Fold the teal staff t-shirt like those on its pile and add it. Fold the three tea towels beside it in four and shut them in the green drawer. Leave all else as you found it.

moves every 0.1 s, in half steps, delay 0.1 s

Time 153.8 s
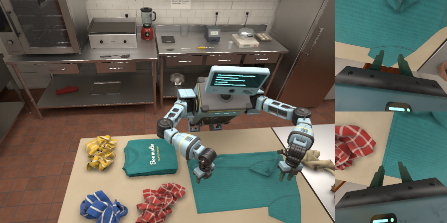C542 R552765400500600500580500560039e500718456 L673765401502598480599500511039e711711479

R501512473500466500500 L506512459486500498500
R502512474500466500500 L505514457487500499500
R501514473500466500500 L507514455487500499500
R499516472499466501500 L509514453487500499500
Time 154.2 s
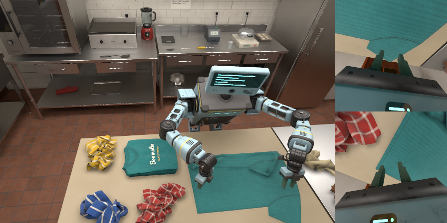C542 R551768394500600501562499579036e504719454 L675768392503596471599500511039e709713477

R501518473499466501500 L507516455487500499500
R501518473500466500500 L507516455487500499500
R501518470500464500500 L507518452486500498500
R501520470500466500500 L507520449486500498500
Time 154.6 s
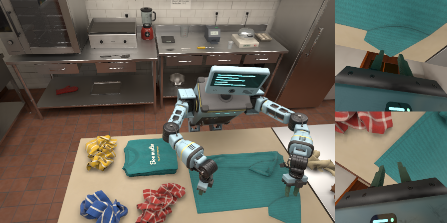C542 R551771388500600500539500592036e509721452 L677771381504592462599500511039e705717474

R501522470500466500497 L509522447487500499500
R499526469499466501500 L509524447486500500500
R499534469499466501500 L509530447484500499500
R501548467500466500500 L510542443483500498500
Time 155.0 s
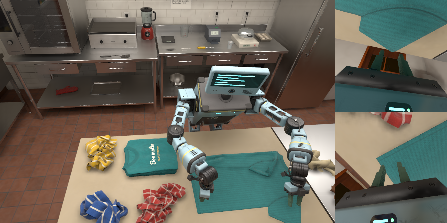C542 R551777381500600500513500599033e515725449 L679777370505588452599501511039e700722470

R501558467500468500500 L508552442486500498500
R499554472501476501500 L507548452489500497500
R499538480500484500500 L505532466490500499500
R501518493499490501500 L502516483
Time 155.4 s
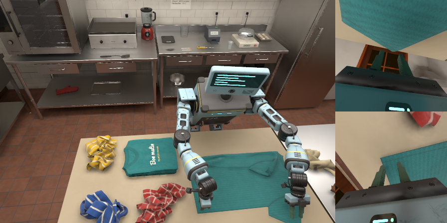C542 R551788375500600501492499600033e525731447 L680787359506583444599500510039e691731465

L501506496
hold
R499500499
hold
hold
